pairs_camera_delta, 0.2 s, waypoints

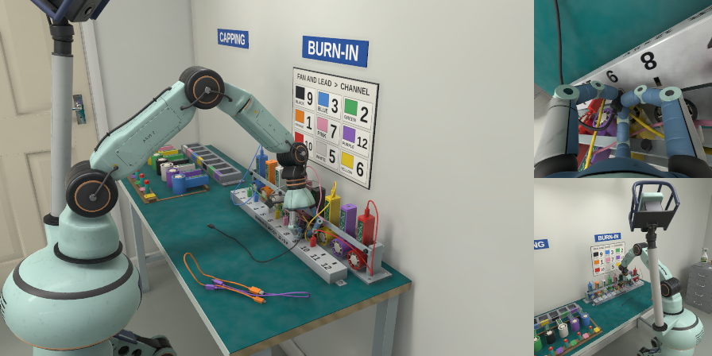R 111 179 1301, 14 99 7, 55 -13 82, 9, tips 0 -17 133, 5 3 126, -13 8 133. Base. Camera 683, -1 -93 -37

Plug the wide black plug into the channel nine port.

position x=-1 y=+4 z=+3 rotation rx=+0.2 ry=+0.0 rz=+0.2 grip=+16 thumb thumb_x=+0 thumb_y=-4 thumb_z=+0 index index_x=+14 index_y=+8 index_z=+7 middle middle_x=-6 middle_y=+3 middle_z=-1 | base forward=+0 left=+0 turn_left=+0.0
